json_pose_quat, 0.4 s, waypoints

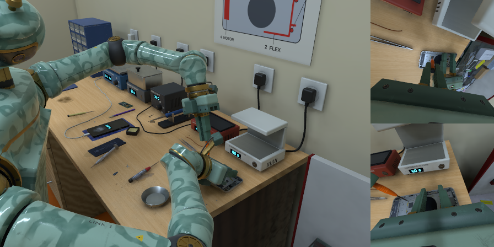R 650 6 17, 77 36 -53, 44 -90 2, 29. L 613 94 86, 4 -40 -92, 41 -83 38, 10. Base. Camera 346 -630 529, 24 85 -46, 96 -28 -2
{"right": {"position": [0.650, 0.006, 0.017], "rotation": [0.100, -0.852, -0.201, -0.473], "gripper": 0.029}, "left": {"position": [0.613, 0.094, 0.086], "rotation": [0.203, 0.956, 0.209, -0.023], "gripper": 0.010}, "base": [0.000, 0.000, 0.000]}

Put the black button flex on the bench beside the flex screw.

{"right": {"position": [0.650, 0.006, 0.013], "rotation": [0.102, -0.852, -0.200, -0.472]}, "left": {"position": [0.612, 0.094, 0.086], "rotation": [0.204, 0.956, 0.208, -0.023], "gripper": 0.001}, "base": [0.000, 0.000, 0.001]}
